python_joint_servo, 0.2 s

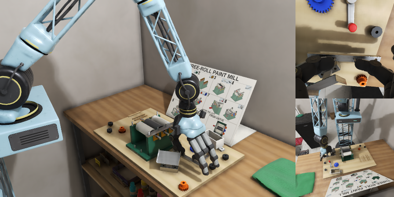R joints 13 42 -9 117 16 21 39, 596 -203 71, 0 -1 -100, 28 -96 1, 39, tips 0 -32 159, 30 102 173, 0 30 160, -30 102 173. Torso joints 577. Base. Camera 84 -971 720, 39 83 -41, 89 -45 -6
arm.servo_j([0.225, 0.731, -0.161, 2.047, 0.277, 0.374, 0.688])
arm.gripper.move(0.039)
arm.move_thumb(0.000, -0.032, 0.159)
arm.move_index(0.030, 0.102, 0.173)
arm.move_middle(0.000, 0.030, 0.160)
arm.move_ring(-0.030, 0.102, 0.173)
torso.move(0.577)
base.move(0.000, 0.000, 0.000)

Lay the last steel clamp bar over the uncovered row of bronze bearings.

arm.servo_j([0.185, 0.620, -0.152, 2.090, 0.182, 0.442, 0.590])
arm.gripper.move(0.024)
arm.move_thumb(0.000, -0.022, 0.154)
arm.move_index(0.030, 0.097, 0.175)
arm.move_middle(0.000, 0.014, 0.153)
arm.move_ring(-0.030, 0.097, 0.175)
